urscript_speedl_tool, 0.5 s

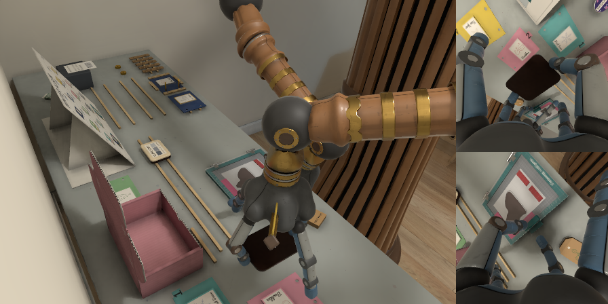R 149 685 729, -27 86 43, 47 51 -72, 33, tips 0 -26 179, 144 0 159, 0 27 179, -144 0 160. L 100 576 442, 0 100 0, -84 0 -55, 100, tips 0 59 179, 116 0 177, 0 -60 179, -116 0 177. Base. Camera 744, 2 62 78, 100 -3 0

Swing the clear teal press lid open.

speedl(in_tool([0.001, 0.008, 0.060, 0.04, 0.00, 0.01]), a=5) # right
rq_move(212) # right
set_thumb([0.000, 0.000, 0.000]) # right
set_index([-0.003, 0.000, 0.002]) # right
set_middle([0.000, 0.000, 0.000]) # right
set_ring([-0.002, 0.000, -0.003]) # right
speedl(in_tool([-0.001, 0.000, 0.000, 0.00, 0.00, 0.00]), a=5) # left
rq_move(144) # left
set_thumb([0.000, 0.000, 0.000]) # left
set_index([0.000, 0.000, 0.000]) # left
set_middle([0.000, 0.000, 0.000]) # left
set_ring([0.000, 0.000, 0.000]) # left
set_base([0.000, 0.000, 0.000])
